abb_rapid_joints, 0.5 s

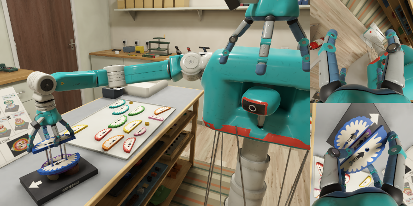R joints 35 75 -18 62 -106 97 -87, 433 -648 147, -1 -1 -100, -27 -96 1, 46, tips 0 -30 121, 75 0 122, 0 29 121, -77 0 121. L joints 123 19 -62 54 -69 114 -20, 418 -19 477, 0 0 -100, 0 -100 0, 126, tips 0 73 123, 73 0 123, 0 -73 123, -73 0 123. Torso joints 435. Base. Camera 895 -16 550, -84 -41 -35, -44 90 1
T_ROB_R: MoveAbsJ [35.2,74.6,-18.4,61.6,-105.9,97.5,-86.7], vmax, fine, tool0;
T_ROB_R: g_MoveTo 45.8;
T_ROB_R: Set_thumb [0.0,-29.8,121.5];
T_ROB_R: Set_index [75.1,0.0,121.8];
T_ROB_R: Set_middle [0.0,29.3,121.4];
T_ROB_R: Set_ring [-76.7,0.0,121.4];
T_ROB_L: MoveAbsJ [123.0,19.1,-62.3,54.3,-68.7,114.0,-20.2], vmax, fine, tool0;
T_ROB_L: g_MoveTo 126.1;
T_ROB_L: Set_thumb [0.0,72.7,123.1];
T_ROB_L: Set_index [72.8,0.0,123.1];
T_ROB_L: Set_middle [0.0,-72.8,123.1];
T_ROB_L: Set_ring [-72.8,0.0,123.1];
Set_torso [435.1];
Set_base [0.0,0.0,0.0];

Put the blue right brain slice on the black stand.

T_ROB_R: MoveAbsJ [34.0,73.5,-18.9,60.9,-106.3,95.4,-87.0], vmax, fine, tool0;
T_ROB_R: g_MoveTo 31.0;
T_ROB_R: Set_thumb [0.0,2.3,104.4];
T_ROB_R: Set_index [75.2,0.0,121.7];
T_ROB_R: Set_middle [0.0,-14.7,90.9];
T_ROB_R: Set_ring [-75.6,0.0,121.9];
Set_base [0.1,-0.1,0.0];
